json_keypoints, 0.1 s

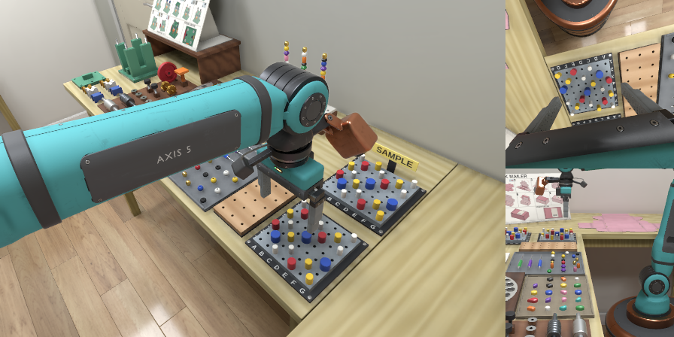R 509 12 120, 0 0 -100, -8 100 0, 110. Camera 232 -296 565, 42 64 -65, 80 -59 -6
{"arm": {"points": [508.8, 11.7, 239.6, 514.3, -52.5, 119.3, 503.5, 77.0, 119.9]}}

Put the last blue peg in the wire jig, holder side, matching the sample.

{"arm": {"points": [512.0, -0.8, 260.5, 517.5, -65.4, 140.4, 506.5, 64.2, 140.7]}}
